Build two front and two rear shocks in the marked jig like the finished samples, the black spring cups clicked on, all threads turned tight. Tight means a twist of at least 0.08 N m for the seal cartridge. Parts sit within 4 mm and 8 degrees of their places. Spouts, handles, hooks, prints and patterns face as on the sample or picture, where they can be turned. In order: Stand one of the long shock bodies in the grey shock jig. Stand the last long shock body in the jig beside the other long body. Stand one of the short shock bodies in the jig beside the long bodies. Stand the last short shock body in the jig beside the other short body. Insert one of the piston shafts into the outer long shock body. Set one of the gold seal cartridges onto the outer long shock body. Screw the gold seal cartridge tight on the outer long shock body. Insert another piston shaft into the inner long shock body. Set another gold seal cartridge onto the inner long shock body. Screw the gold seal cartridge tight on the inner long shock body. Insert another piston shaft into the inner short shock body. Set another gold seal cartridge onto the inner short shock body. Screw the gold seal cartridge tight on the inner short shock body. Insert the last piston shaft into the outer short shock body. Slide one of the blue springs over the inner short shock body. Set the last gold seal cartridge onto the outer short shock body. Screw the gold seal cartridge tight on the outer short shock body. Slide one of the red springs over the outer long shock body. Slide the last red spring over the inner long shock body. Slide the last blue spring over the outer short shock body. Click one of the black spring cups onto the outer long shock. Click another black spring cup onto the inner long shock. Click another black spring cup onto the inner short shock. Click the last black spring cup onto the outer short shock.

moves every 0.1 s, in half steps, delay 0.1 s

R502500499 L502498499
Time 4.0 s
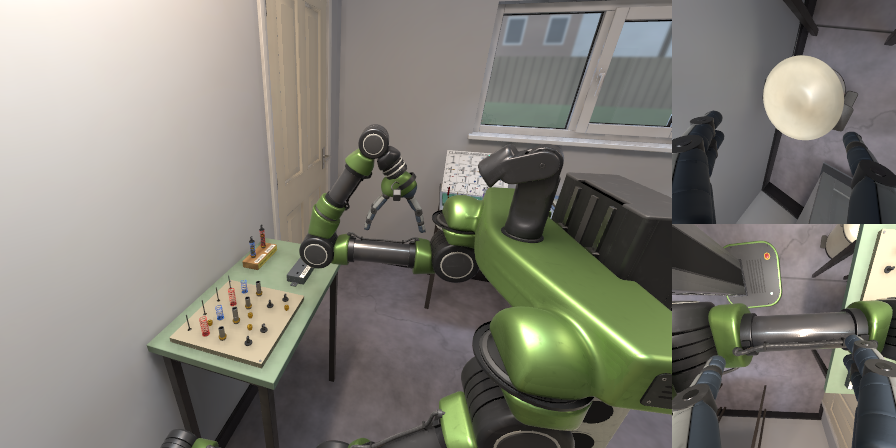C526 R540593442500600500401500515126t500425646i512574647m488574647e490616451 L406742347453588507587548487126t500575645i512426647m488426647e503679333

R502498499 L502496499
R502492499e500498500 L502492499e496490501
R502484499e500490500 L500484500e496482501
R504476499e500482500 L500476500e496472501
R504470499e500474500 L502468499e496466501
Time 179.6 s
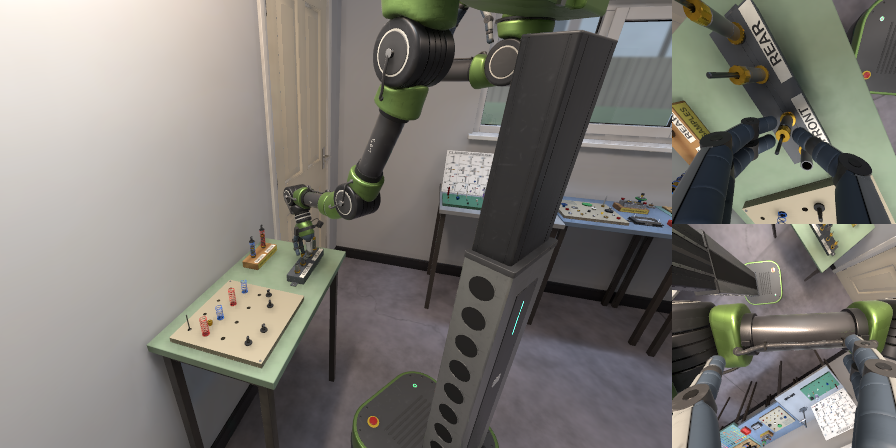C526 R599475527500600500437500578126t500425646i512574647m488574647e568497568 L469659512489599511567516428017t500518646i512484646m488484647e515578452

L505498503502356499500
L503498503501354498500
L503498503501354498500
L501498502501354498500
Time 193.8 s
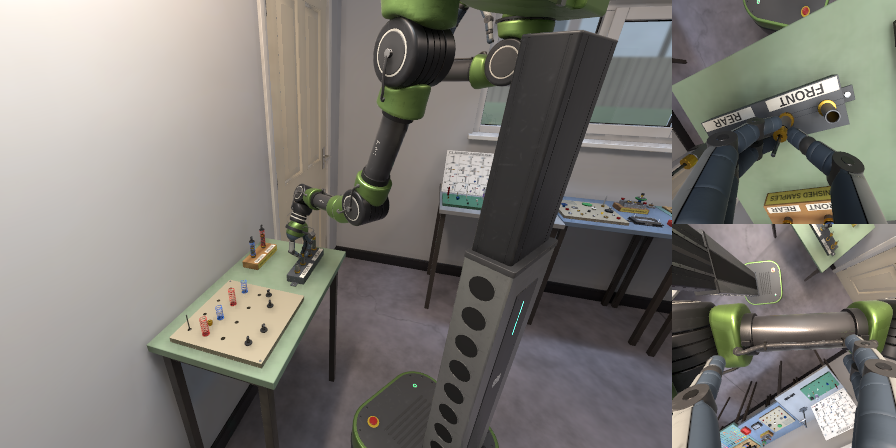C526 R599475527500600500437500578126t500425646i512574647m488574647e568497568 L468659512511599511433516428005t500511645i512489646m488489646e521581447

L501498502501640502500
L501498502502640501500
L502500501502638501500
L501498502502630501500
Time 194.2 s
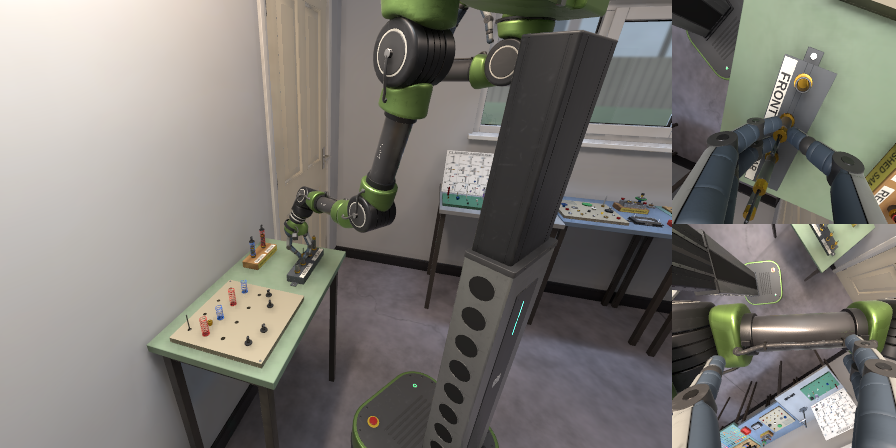C526 R599475527500600500437500578126t500425646i512574647m488574647e568497568 L468659512516599497402517514005t500511645i512489646m488489646e525583441

L500498500503590503500
L498498501502546501500
hold
L501498498500504500500
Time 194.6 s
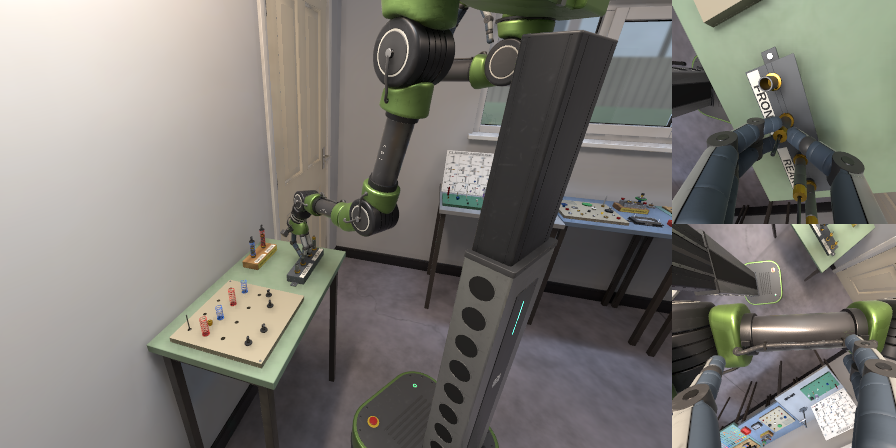C526 R599475527500600500437500578126t500425646i512574647m488574647e568497568 L468659513511599490427515566004t500511645i512489646m488489646e526584438

hold
Lt500494498i500507497
Lt500495499i500505498m500505499
L501498498500496500500t500498499i500502499m500502499
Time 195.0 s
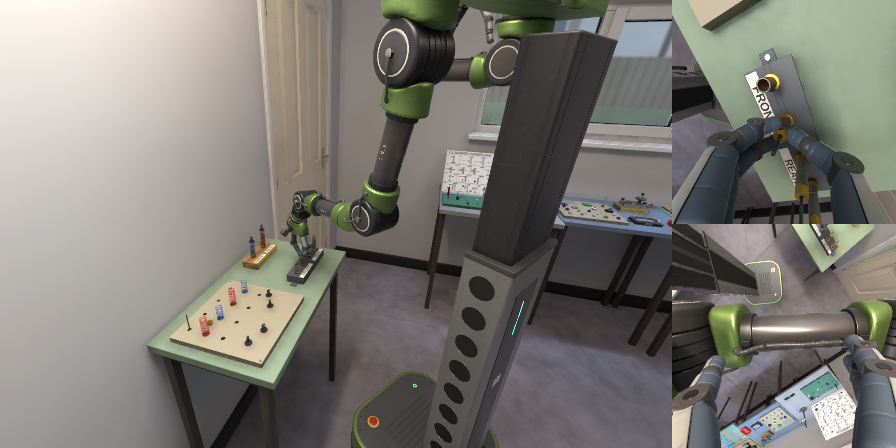C526 R599475527500600500437500578126t500425646i512574647m488574647e568497568 L468659513511599490428515568004t500511645i512489646m488489646e526584438

L501498498500488500500t500500499i500499500m500499500
L501500496500452500500t500502499i500497500m500497500
L501500496500412500500t500503500i500496500m500496500
L498498494500380500500t500503500
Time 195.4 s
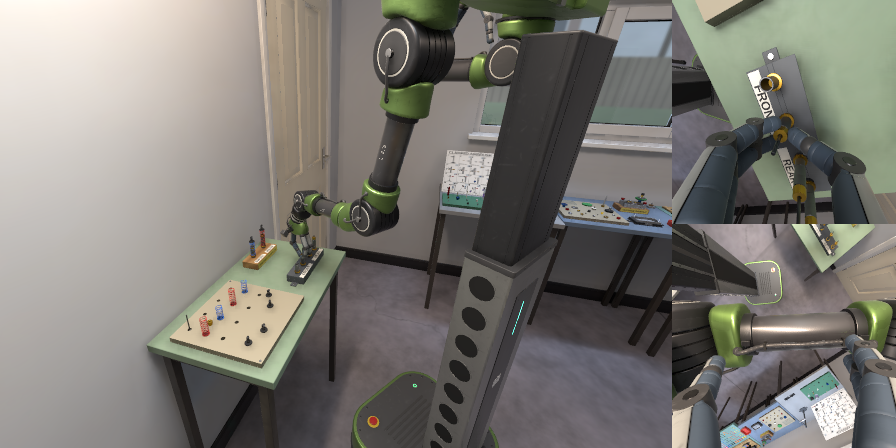C526 R599475527500600500437500578126t500425646i512574647m488574647e568497568 L468659512512599491422515561008t500512645i512488646m488488646e526584438

L498498494498364501500
L499498496499358502500i500498500
L501498496499356502500t500501500
L501498496501356502500t500502500m500499500
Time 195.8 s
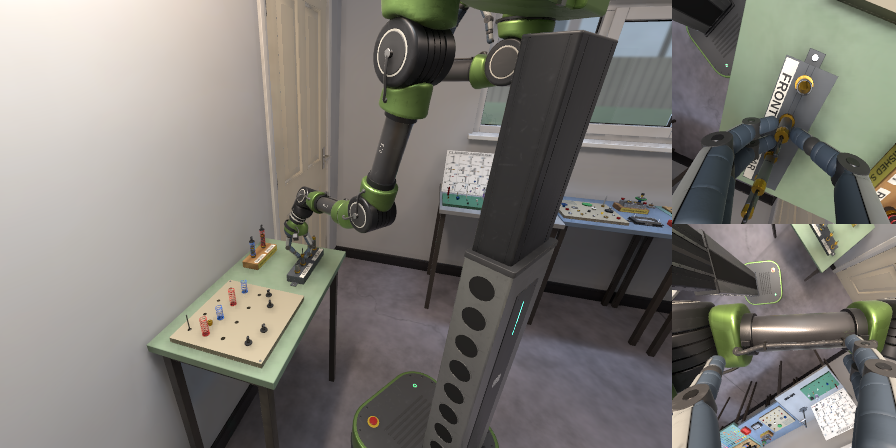C526 R599475527500600500437500578126t500425646i512574647m488574647e568497568 L468659511516599501402516490013t500515645i512485646m488485646e524583442

L503498495500356500500
L503498495498356501500
L505498495498358501500
L505498496498358501500
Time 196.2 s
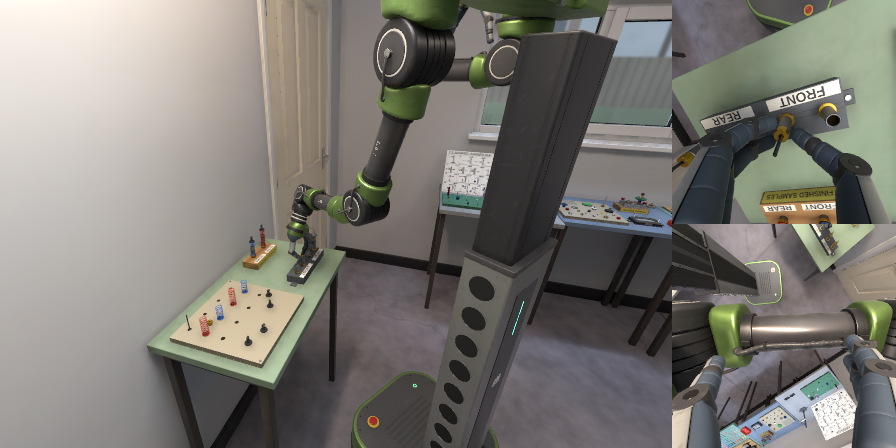C526 R599475527500600500437500578126t500425646i512574647m488574647e568497568 L469659511510599512436516425016t500517645i512484646m488484646e520581448

L505498496500358500500
L506498498499356498500
L506498498499356498500
L506498500499356498500
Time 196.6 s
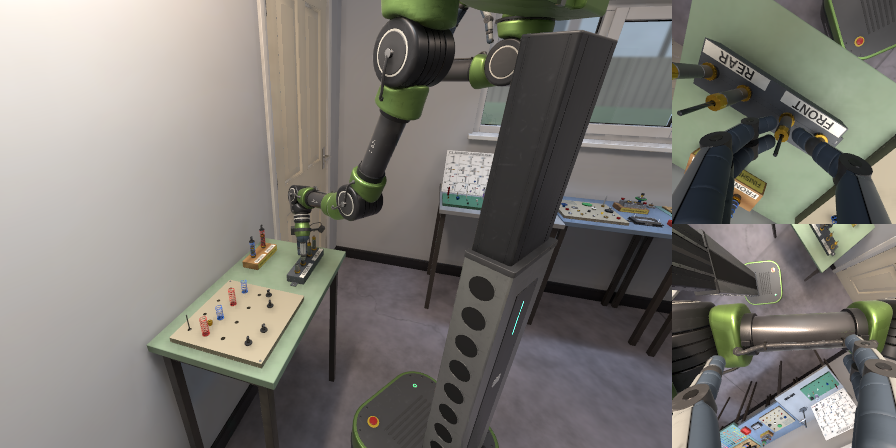C526 R599475527500600500437500578126t500425646i512574647m488574647e568497568 L469659511496599515526516405016t500517645i512484646m488484646e516579452

L504498499499358498500
L504498501500358500500
L502498501500356500500
L503498503500356500500
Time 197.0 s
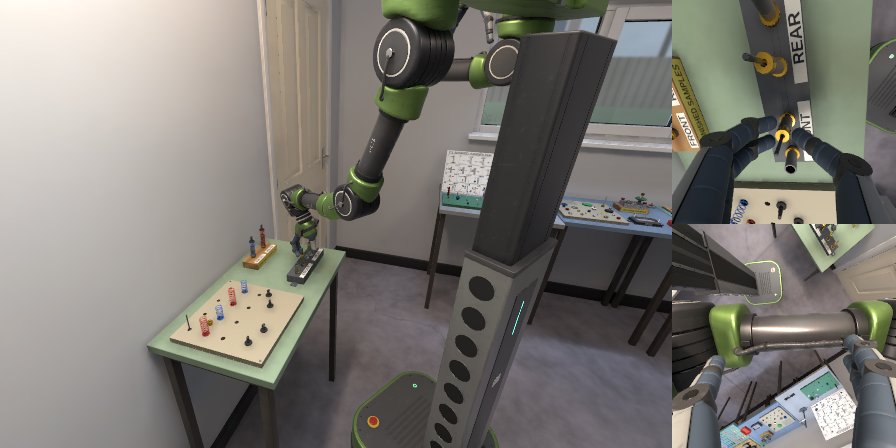C526 R599475527500600500437500578126t500425646i512574647m488574647e568497568 L470659512487599508584515448016t500517645i512484646m488484646e515579451

L501498504501356498500
L501498502502356499500
L501500502502360499500t500499500i500502500m500502500
L501498502502396499500t500497500i500504500m500504500
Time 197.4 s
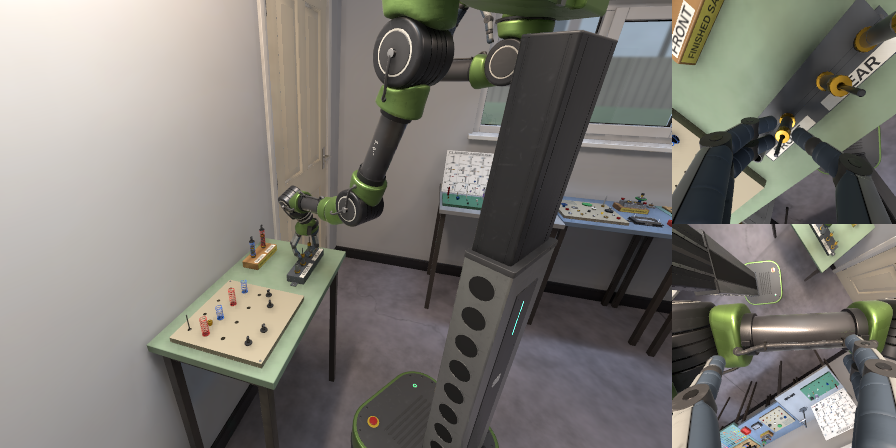C526 R599475527500600500437500578126t500425646i512574647m488574647e568497568 L470659512485599495594516531016t500517645i512484646m488484646e517581446

L502498499i500504500
L501498498502488499500t500497500i500505500m500504500
L501498498500512500500t500497500i500505500m500504500
L501498496500552500500t500497500i500505500m500504500
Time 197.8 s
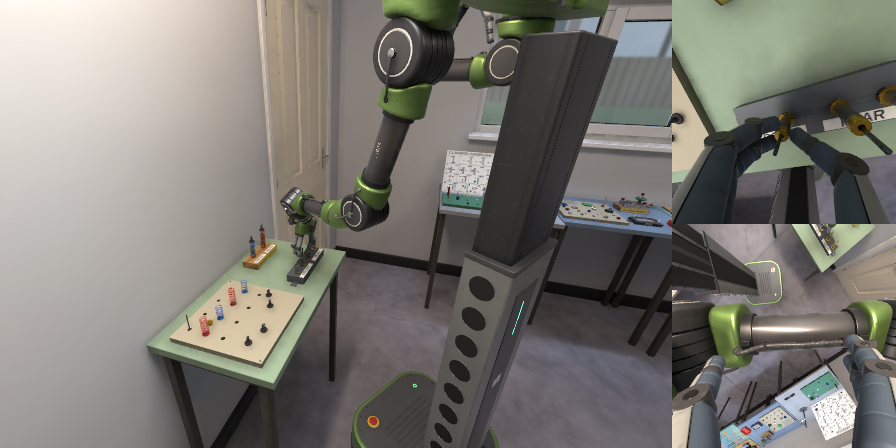C526 R599475527500600500437500578126t500425646i512574647m488574647e568497568 L470659513491599489563515576010t500514645i512488646m488488646e520582442

L503500495500594500500t500501501i500501500m500504500
L504500493500626500500t500500501i500501499m500501500
L504500493500638500500t500496498i500504498m500501499
L502498493500640500500t500492496i500506497m500503498
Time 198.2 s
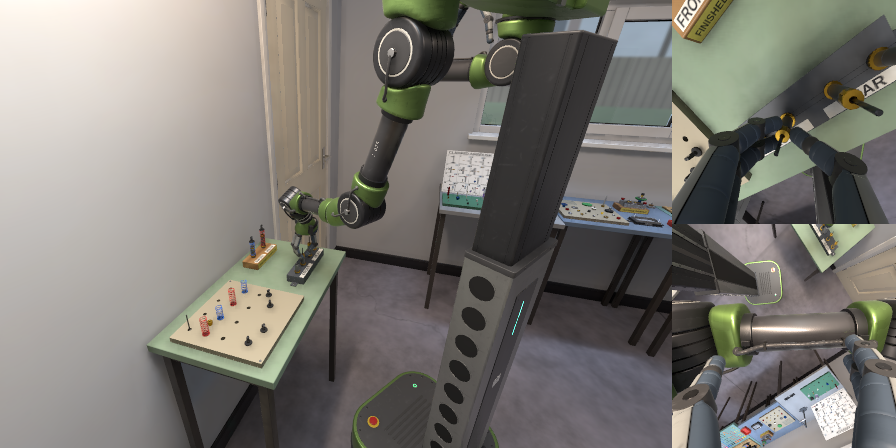C526 R599475527500600500437500578126t500425646i512574647m488574647e568497568 L470659512486599494590515540008t500515646i512489647m488491647e517581445

L502498493499642498500t500490495i500507497m500504498
L500498494498642499500t500492497i500507497
L500498494498642501500
L499498496500640500500
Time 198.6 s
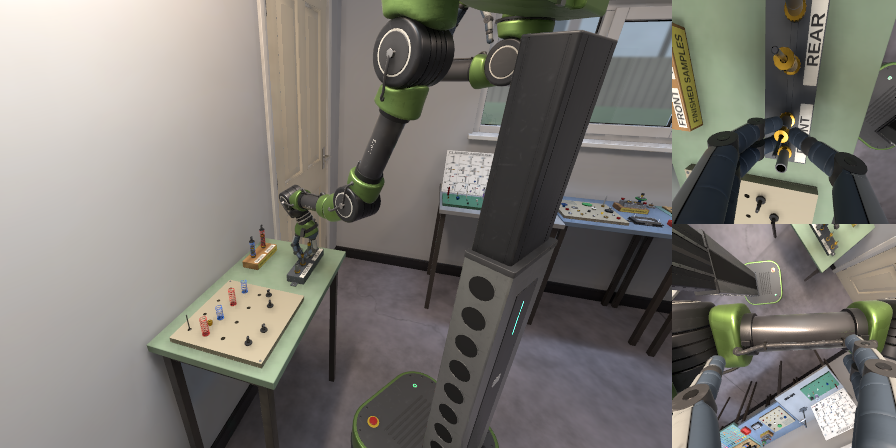C526 R599475527500600500437500578126t500425646i512574647m488574647e568497568 L469660511486599507590515458005t500512644i512490646m488491646e515579450

L499498496500640500500
L497498497498642501500
L497498497498642501500
L497498497498642501500
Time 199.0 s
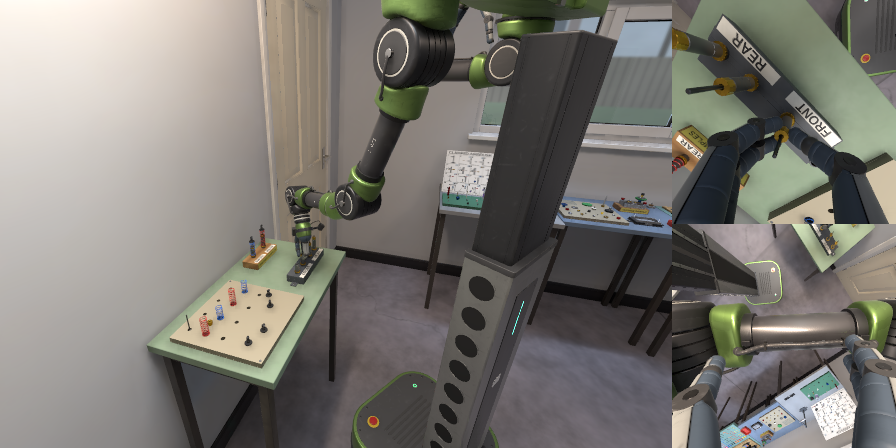C526 R599475527500600500437500578126t500425646i512574647m488574647e568497568 L469660511496599515528516405005t500513645i512490646m488491646e516579452

L498498499498642501500
L498498499498642501500
L498498501500642500500
L498498501501642502500
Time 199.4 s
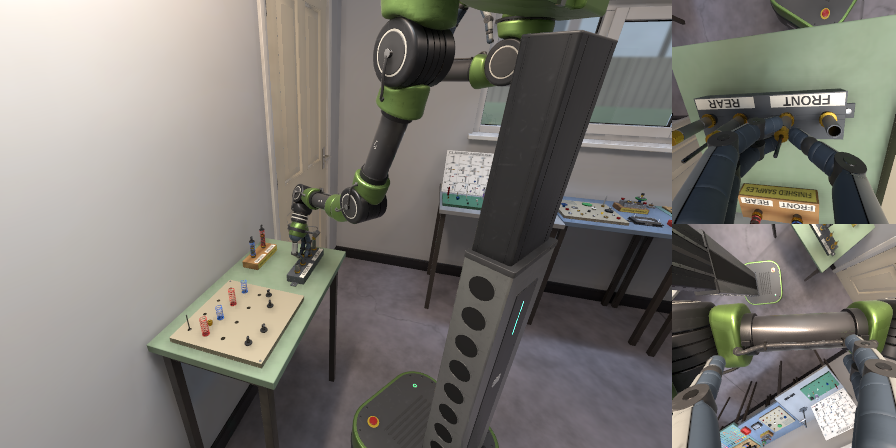C526 R599475527500600500437500578126t500425646i512574647m488574647e568497568 L469660511509599513447515417005t500512645i512490646m488491646e520580449

L498498501501642502500
L499498502501642502500
L501498502501642502500
L501498504501640502500
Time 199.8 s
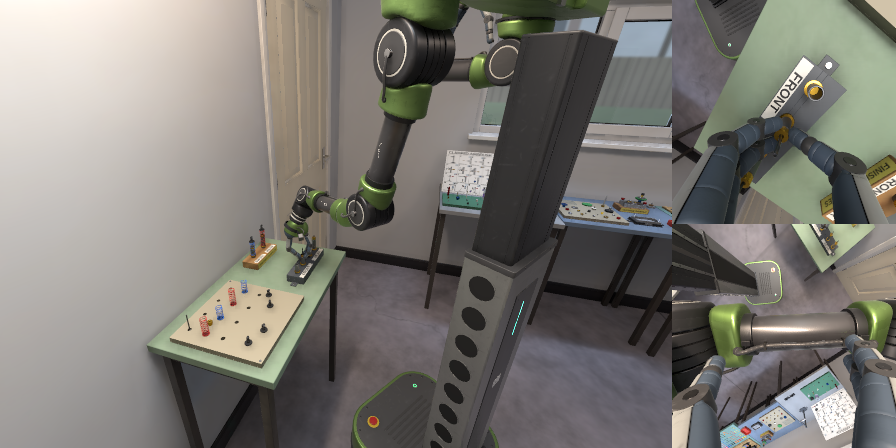C526 R599475527500600500437500578126t500425646i512574647m488574647e568497568 L468660512516599502402516486005t500512645i512490646m488491646e524583443

L503498503502636501500i500507498m500504499
L502498501502604501500t500495498i500505498m500501499
L500498500502562501500t500500499i500501499m500495501
Lt500505501i500497500m500491502
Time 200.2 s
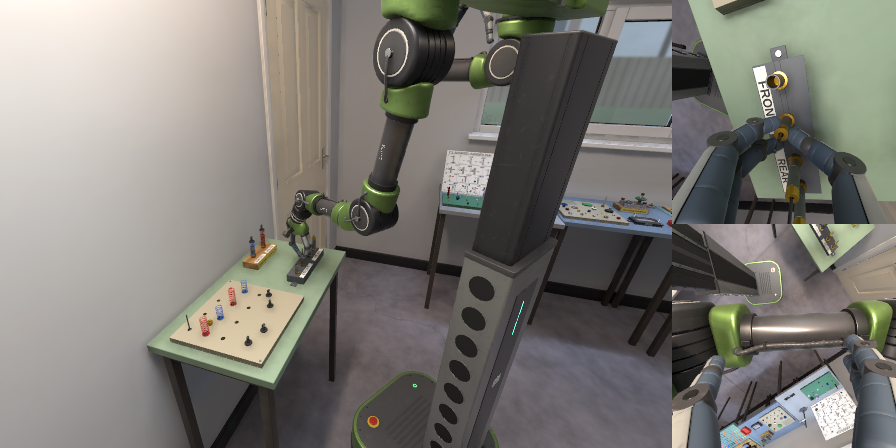C526 R599475527500600500437500578126t500425646i512574647m488574647e568497568 L469659513512599491421515560004t500512644i512488647m488494645e526584439

L499498498500510500500t500506501i500497499m500490502
Lt500505501i500497499
hold
Lt500501500i500499500
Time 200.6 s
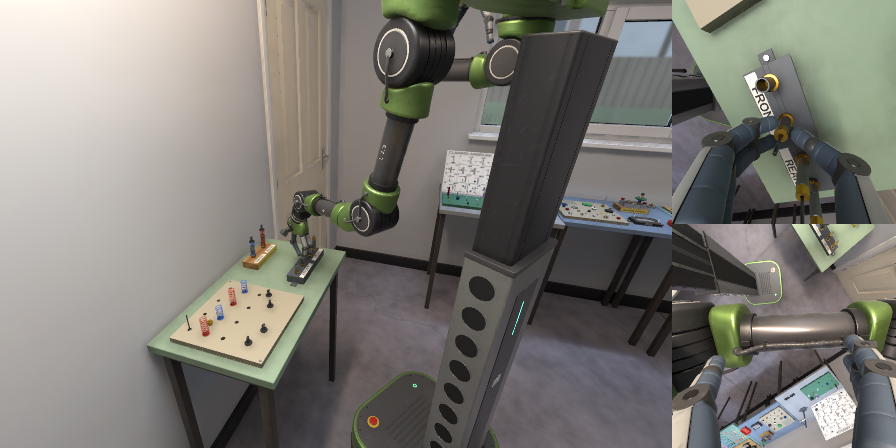C526 R599475527500600500437500578126t500425646i512574647m488574647e568497568 L468659513510599489429515569015t500517645i512485647m488485647e526584438

hold
hold
L501492496500460500500
L501486496502418499500
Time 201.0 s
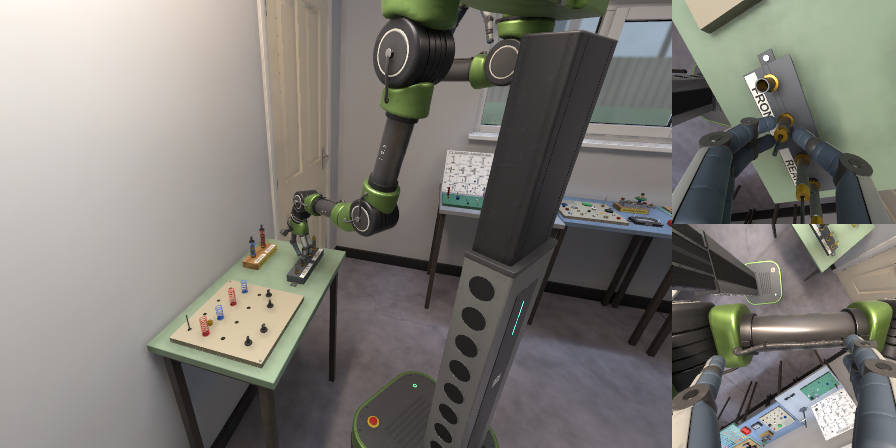C526 R599475527500600500437500578126t500425646i512574647m488574647e568497568 L468659513511599489429515569017t500518645i512483646m488484647e526584438

L501480496502388501500
L499478498501380504500t500496500i500504500m500504500
L500484500499380504500i500505500m500505500
L498490501499378504500t500496500m500505500
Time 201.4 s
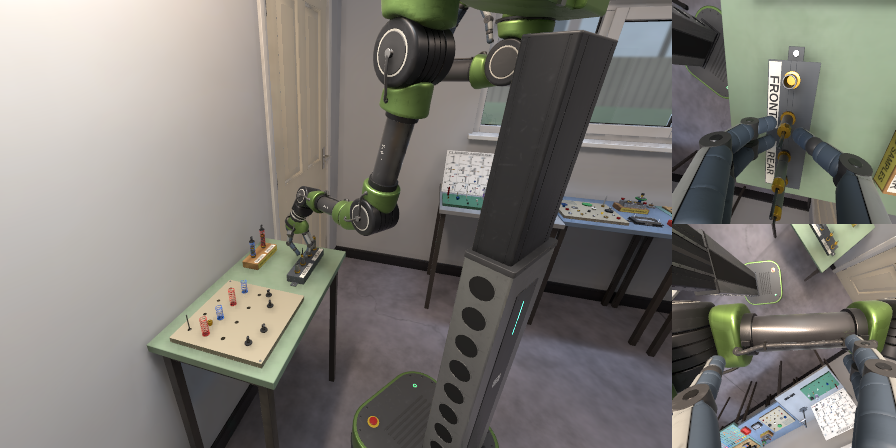C526 R599475527500600500437500578126t500425646i512574647m488574647e568497568 L469657512515599497403515522016t500517645i512484646m488484647e526584439

L498496501499378504500t500496500i500505500m500505500
L498498499499378502500t500498499i500501499m500502499
L498498499499380502500t500497499i500502499m500503499
L497498497497386503500t500496500i500505500m500505500
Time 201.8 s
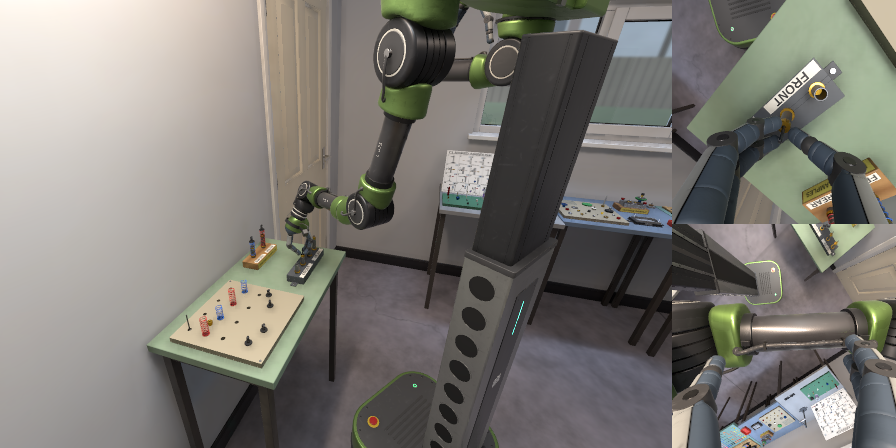C526 R599475527500600500437500578126t500425646i512574647m488574647e568497568 L468656512512599506410513459007t500513645i512489647m488489647e523582445

L497500497496420501500t500497501i500503501
Lt500497501i500503501
L499498498500488500500t500496500i500504500m500503500
L501500498t500498499i500502499m500502499
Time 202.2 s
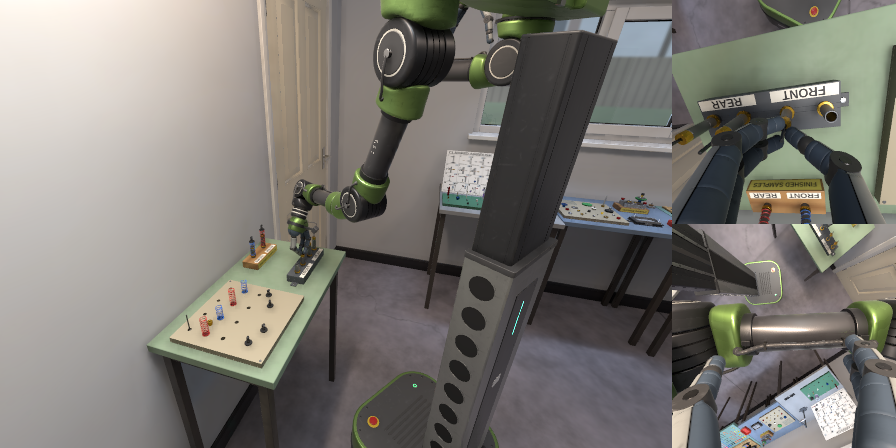C526 R599475527500600500437500578126t500425646i512574647m488574647e568497568 L467656512506599509450511414000t500509645i512492647m488494647e519580451

Lt500497499i500503499m500503499
L501502498i500504499m500503499
L501508498
L501512498i500503499
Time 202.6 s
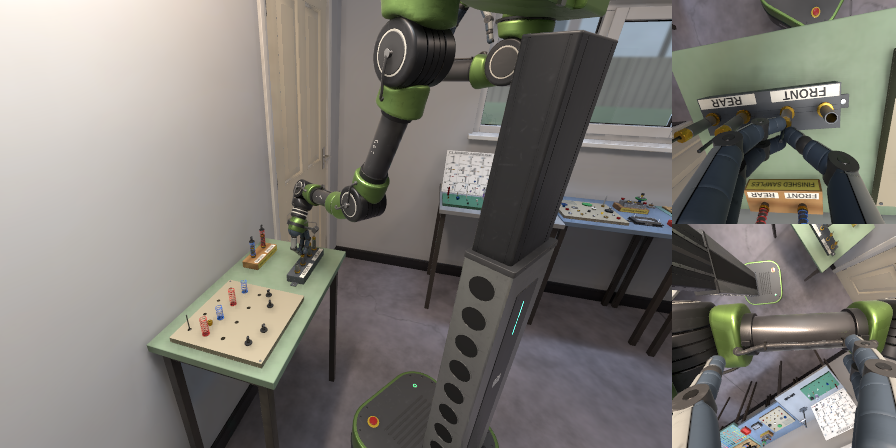C526 R599475527500600500437500578126t500425646i512574647m488574647e568497568 L467656512505599510451511414000t500507645i512493647m488496646e519580451

hold
L501512496t500497499
hold
hold
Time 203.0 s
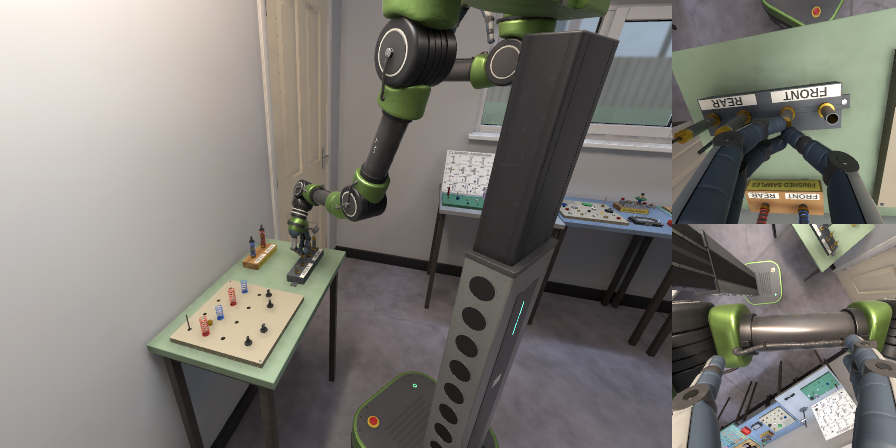C526 R599475527500600500437500578126t500425646i512574647m488574647e568497568 L468656512505599510451511414000t500508645i512494646m488497646e519579451

L503526495t500494498i500505499m500503499
L505540495500504500500t500491495i500508497m500506497
L505542495500528500500t500489495i500509497m500507497
L505542496500556500500
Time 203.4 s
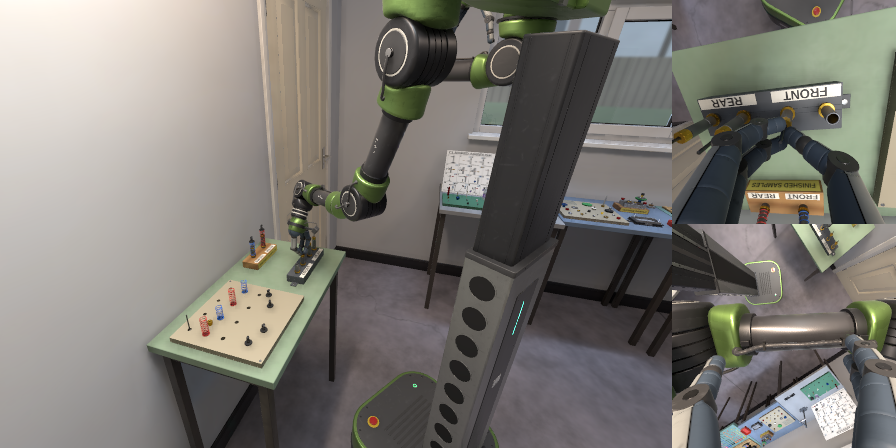C526 R599475527500600500437500578126t500425646i512574647m488574647e568497568 L468656512505599510450511414000t500508645i512493645m488498646e519579451

L506540498498578501500
L506540498498582501500
L505538496498560501500
L505538495
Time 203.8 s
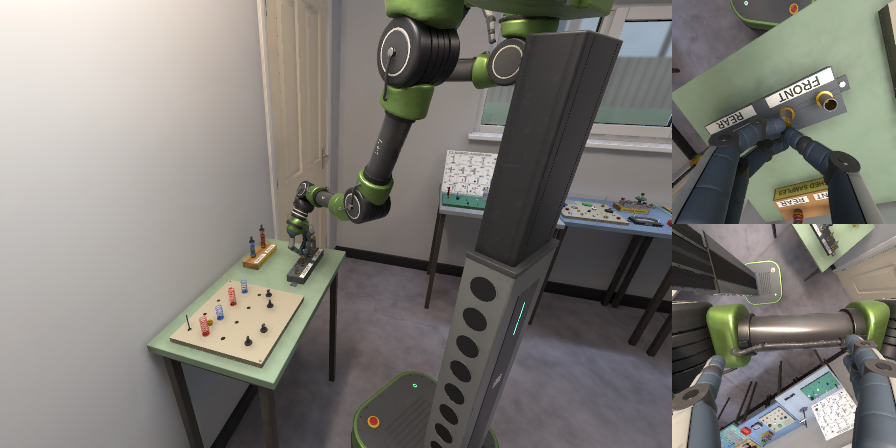C526 R600475527500600500437500578126t500425646i512574647m488574647e568498568 L468657513509599507422511438000t500507644i512493644m488500645e521580449

hold
hold
hold
L507536494499520498500
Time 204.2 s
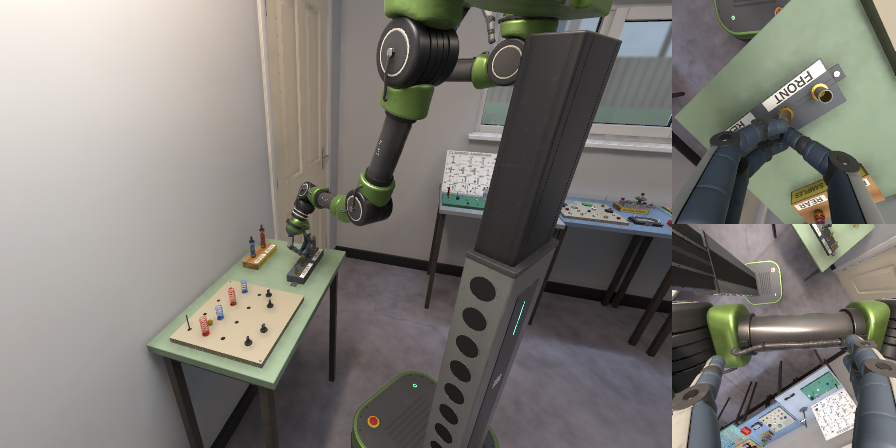C526 R600475527500600500437500578126t500425646i512574647m488574647e568498568 L468657513509599506415510449000t500507644i512496642m488499645e522581448

L507536496499540498500
L507536496499554498500
L509536495501554498500
L509536493501538498500
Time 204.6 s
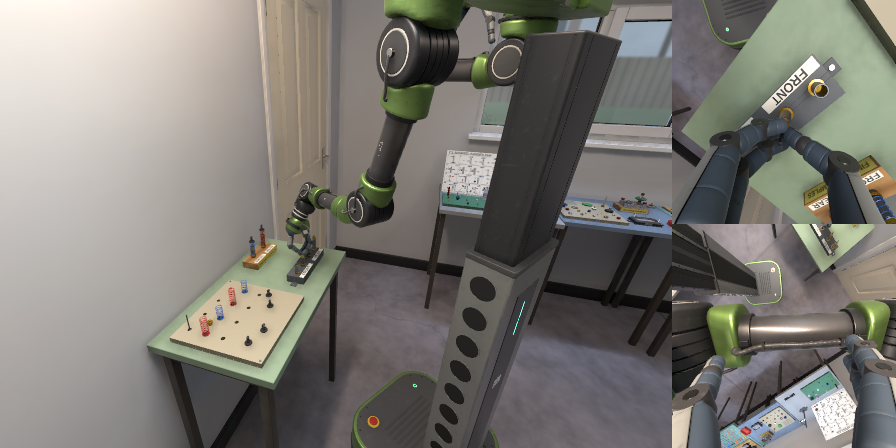C526 R600475527500600500437500578126t500425646i512574647m488574647e568498568 L468657513510599503407510465000t500507644i512495642m488499645e523582446

hold
L507536494500508500500
hold
hold
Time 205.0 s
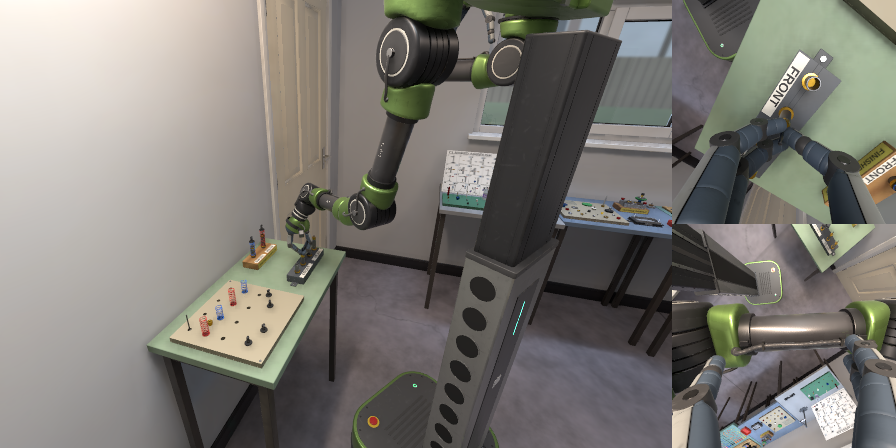C526 R600475527500600500437500578126t500425646i512574647m488574647e568498568 L468657513510599503403511480000t500506644i512494643m488499645e524582444

L505524495t500492497i500507500m500504498
L505512495t500494498i500506501m500502499
L503504497t500496499i500504501m500501499
L503496497499502498500t500496499m500501500
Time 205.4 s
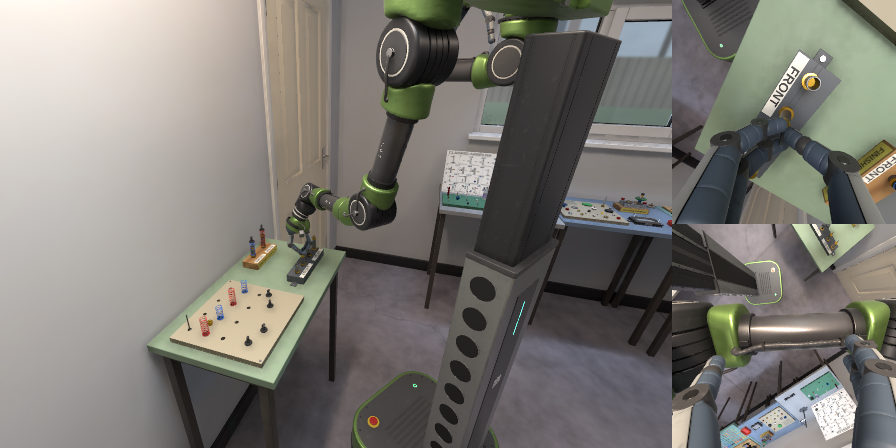C526 R599475527500600500437500578126t500425646i512574647m488574647e568498568 L468657513510599502402510480000t500507644i512495644m488499645e524582444

L501494498t500499499i500500501m500497500
L503492495t500505501i500494502m500491501
L503492497t500509501i500490501m500488501
L503492497t500509501i500490501m500489501
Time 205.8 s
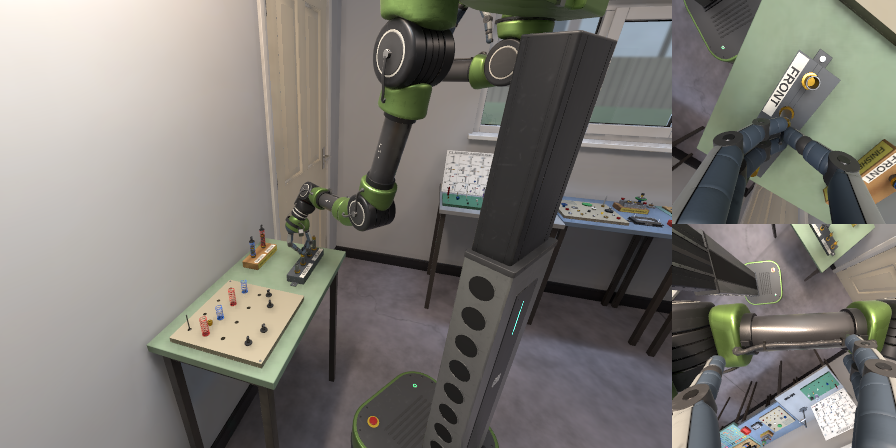C526 R598475528500600500437501578126t500425646i512574647m488574647e568497568 L468656513511599502402511481000t500508644i512494646m488496646e525583443

Li500494500
Lt500502500
hold
hold
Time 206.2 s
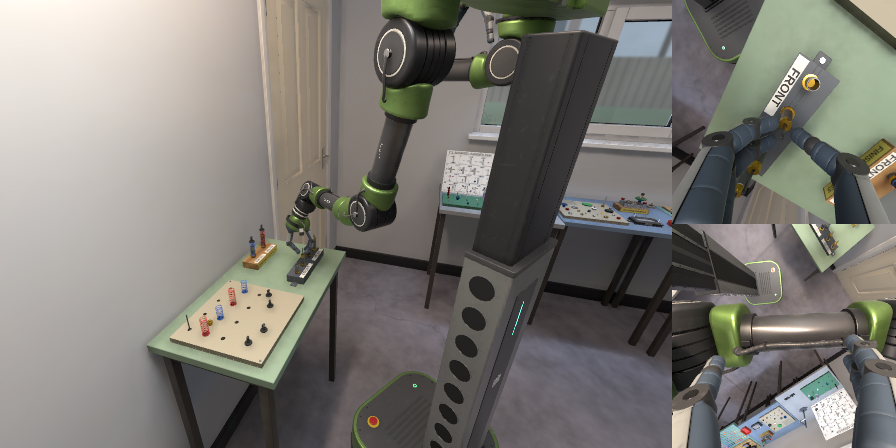C526 R599475527500600500437500578126t500425646i512574647m488574647e568497568 L469655513511599502402511481014t500516645i512485646m488486647e525583443

hold
L501496498
L501484498
L501466498
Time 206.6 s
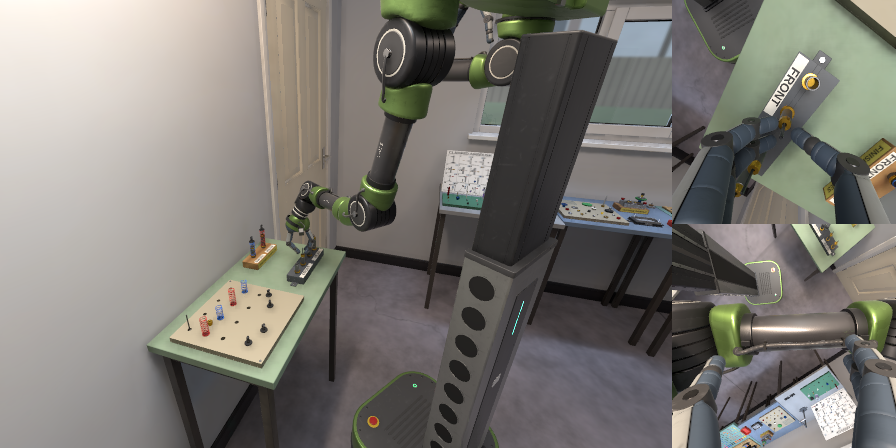C526 R599475527500600500437500578126t500425646i512574647m488574647e568497568 L468655513511599502402511481014t500516645i512485646m488485647e525583443

L499432498
L496408493
L472416466
L444444435500498500500t500497500i500503500m500503500
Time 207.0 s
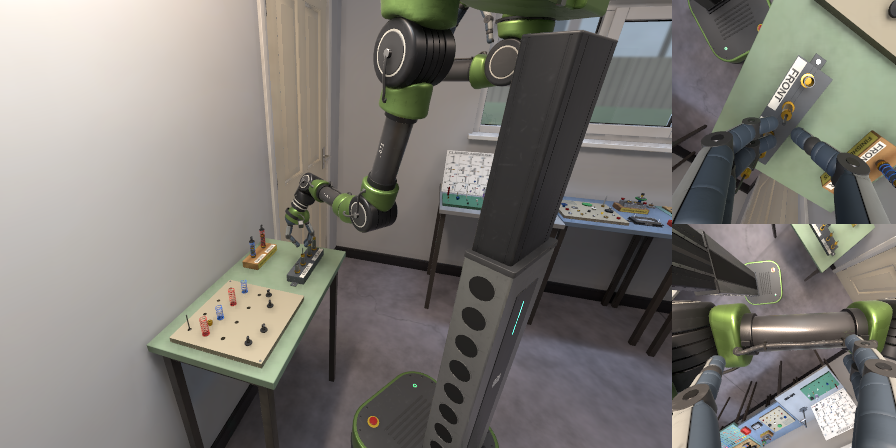C526 R599475527500600500437500578126t500425646i512574647m488574647e568497568 L468648513511599502402511481014t500516645i512485646m488485647e526583442

L420476410500496500500t500498500i500501500m500501500
L409492399500494500500t500498500i500502500m500503500
L406502396500494500500t500498500
L406506396500494500500
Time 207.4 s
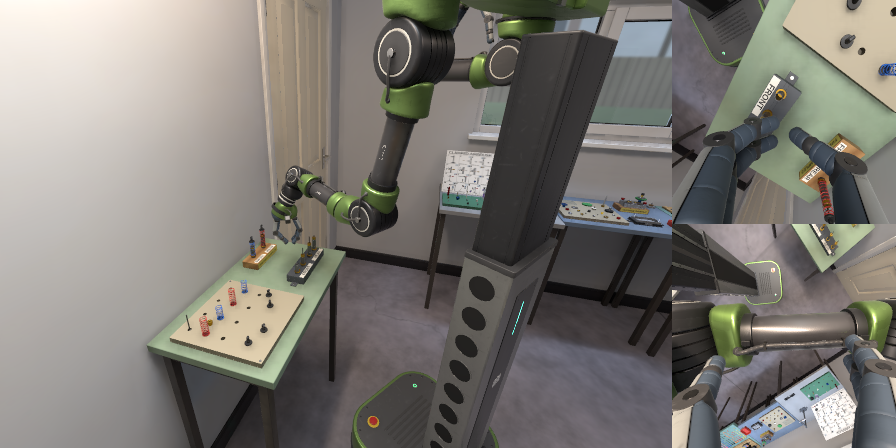C526 R599475527500600500437500578126t500425646i512574647m488574647e568497568 L459638503511599503403511480011t500514645i512487646m488486647e525584437

L406508398498494501500
L406508398t500501500
L406508398499494502500t500501500
L408510397501494502500
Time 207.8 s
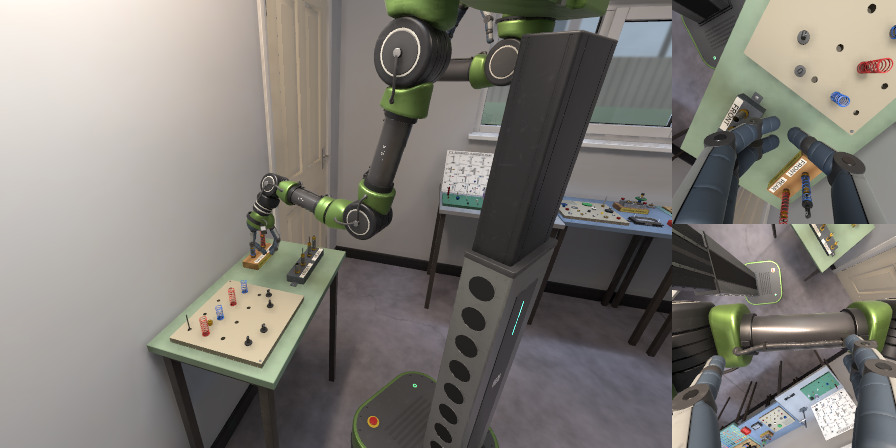C526 R599475527500600500437500578126t500425646i512574647m488574647e568497568 L442639485512599503404512476008t500513645i512487646m488488647e521584435

L408512397501494502500
L408516397
L408516397499494502500
L408518397
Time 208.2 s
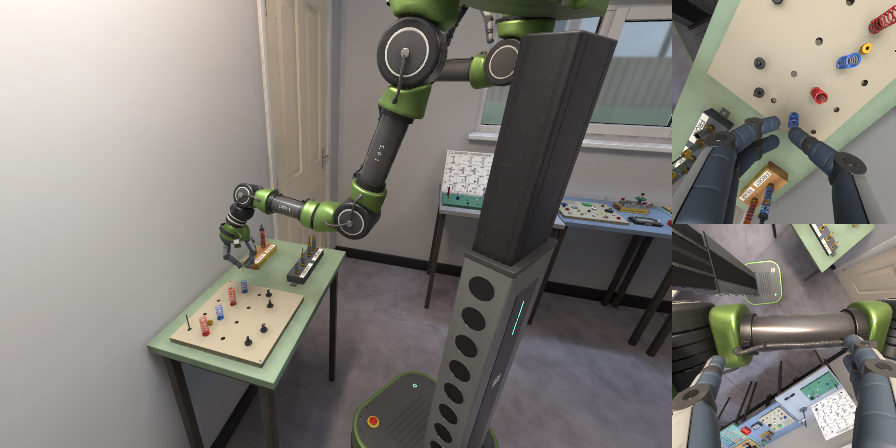C526 R599475527500600500437500578126t500425646i512574647m488574647e568497568 L423642465511599504404512473009t500514645i512487646m488488647e514582433

L408520397498494501500
L409522399500494500500
L411526400
L415528406501494502500
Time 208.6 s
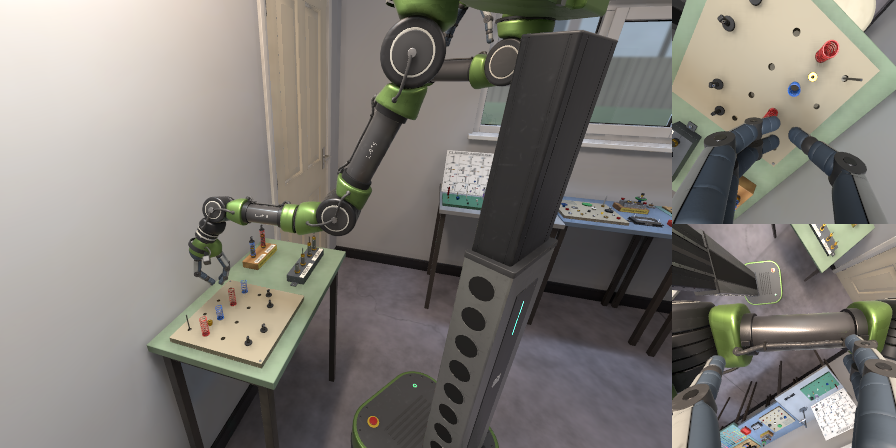C526 R599475527500600500437500578126t500425646i512574647m488574647e568497568 L409645449511599504405512470009t500514645i512487646m488488647e501578431

L427532417
L441534431499496502500
L464532454
L480524474499498502500
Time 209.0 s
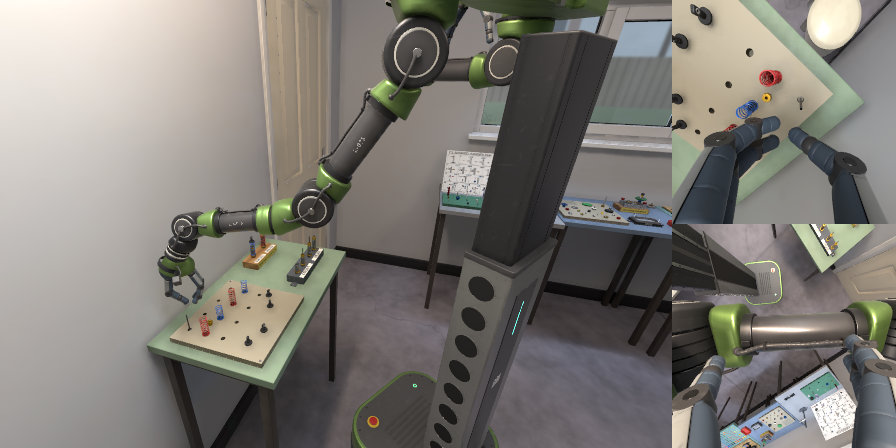C526 R598475527500600500437500578126t500425646i512574647m488574647e568497568 L393652432511599504406512467009t500514645i512487646m488488647e487571428

L495514489
L501504498
hold
hold
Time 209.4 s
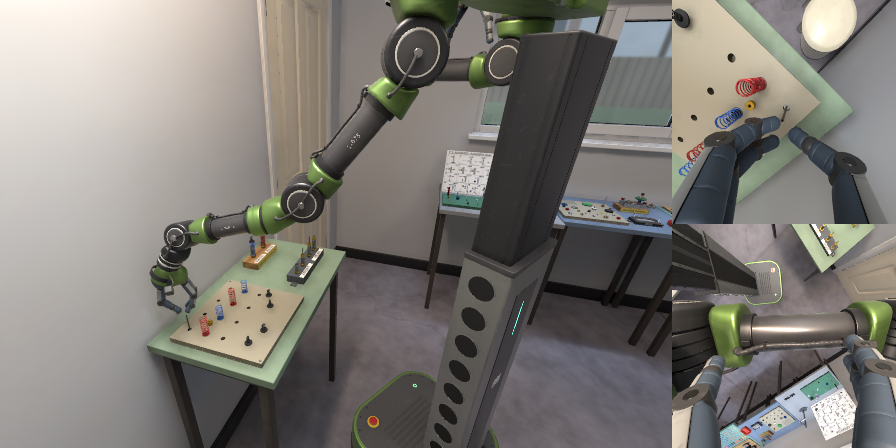C526 R598475527500600500437500578126t500425646i512574647m488574647e568497569 L390656428510599504406511466009t500514645i512487646m488488647e482568427

hold
hold
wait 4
L504498499
L506508498
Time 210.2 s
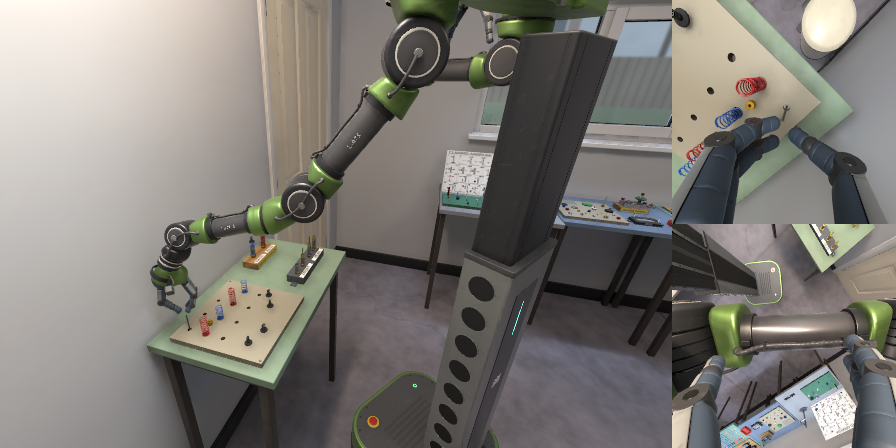C526 R598475527500600500437500578126t500425646i512574647m488574647e568497568 L390655429510599504406511466009t500514645i512487646m488488647e482568427

L508520498
L508528500
L506530500
L504522501
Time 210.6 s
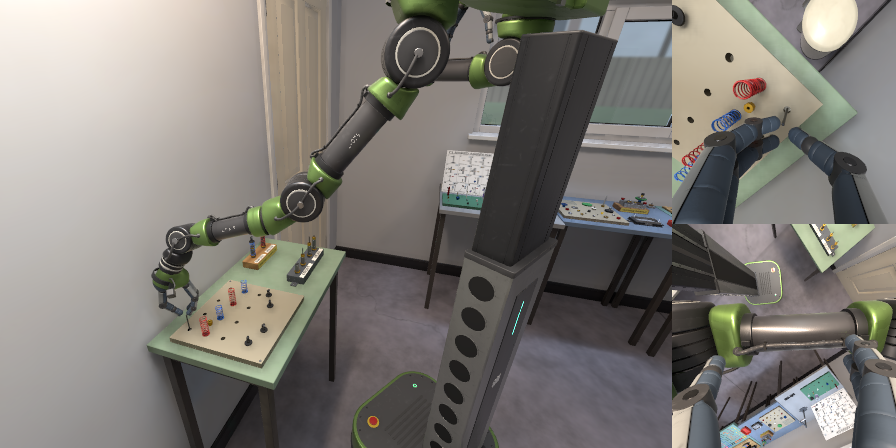C526 R598475527500600500437500578126t500425646i512574647m488574647e568497568 L391659428510599504406511466009t500514645i512487646m488488647e481567427

L504512499t500497500i500502500m500503500
Lt500495500i500504500m500505500
L504500499t500495500
Lt500495500i500504500m500505500
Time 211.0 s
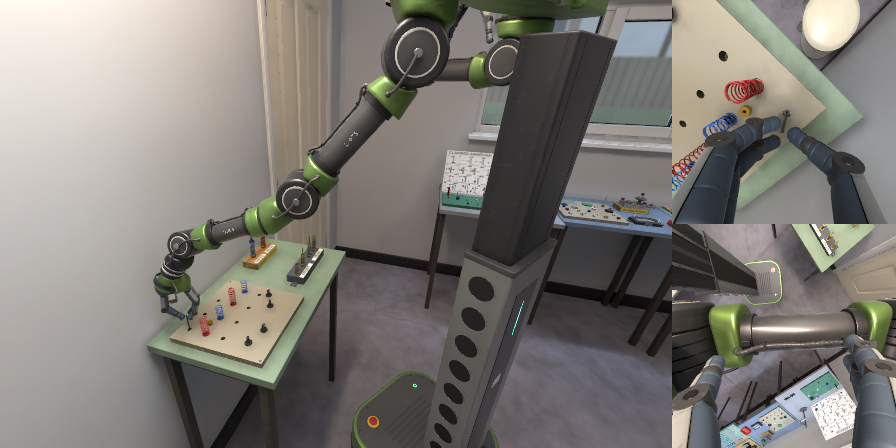C526 R598475527500600500437500578126t500425646i512574647m488574647e568497568 L391662428510599504406511466006t500512645i512488646m488489647e479566427

Lt500495500i500504500m500504500
Lt500497500i500504500
Li500501500m500501500
Lt500499499m500501499
